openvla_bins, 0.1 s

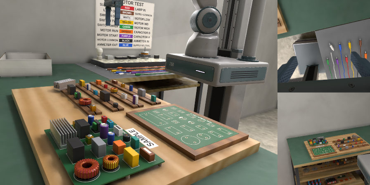R -122 -321 993, -6 96 26, -45 -26 86, 110. Camera 216, 6 -96 -26

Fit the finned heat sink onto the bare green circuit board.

128 128 128 128 128 128 162
